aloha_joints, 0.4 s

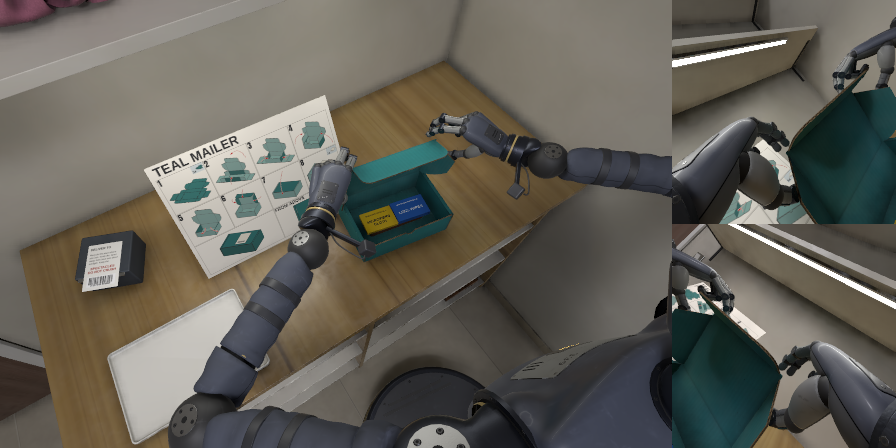R joints 59 60 -76 110 -30 -13 99, 605 -138 210, 62 42 -66, 51 43 75, 55, tips 14 12 124, 24 82 125, 6 82 125, -10 40 66, -22 39 60. L joints 50 53 -64 110 -3 -15 66, 605 99 211, 60 -44 -66, -50 44 -75, 55, tips 14 -12 124, 24 -81 125, 6 -82 125, -10 -40 66, -21 -39 59. Torso joints 759. Base. Camera 146 311 870, 47 -19 -86, -39 -92 -1
[0.865, 0.917, -1.117, 1.926, -0.046, -0.261, 1.151, 0.57, 0.014, -0.012, 0.124, 0.024, -0.081, 0.125, 0.006, -0.082, 0.125, -0.010, -0.040, 0.066, -0.021, -0.039, 0.059, 1.021, 1.040, -1.328, 1.925, -0.526, -0.234, 1.735, 0.57, 0.014, 0.012, 0.124, 0.024, 0.082, 0.125, 0.006, 0.082, 0.125, -0.010, 0.040, 0.066, -0.022, 0.039, 0.060, 0.759, 0.000, 0.000, 0.000]

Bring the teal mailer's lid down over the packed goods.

[0.860, 0.875, -1.120, 1.937, -0.056, -0.306, 1.141, 0.57, 0.016, -0.012, 0.124, 0.024, -0.082, 0.125, 0.006, -0.082, 0.125, -0.010, -0.040, 0.065, -0.021, -0.039, 0.059, 1.076, 1.006, -1.402, 1.940, -0.520, -0.296, 1.740, 0.57, 0.015, 0.012, 0.125, 0.024, 0.082, 0.125, 0.006, 0.082, 0.125, -0.010, 0.040, 0.066, -0.021, 0.039, 0.059, 0.758, 0.000, 0.000, 0.000]
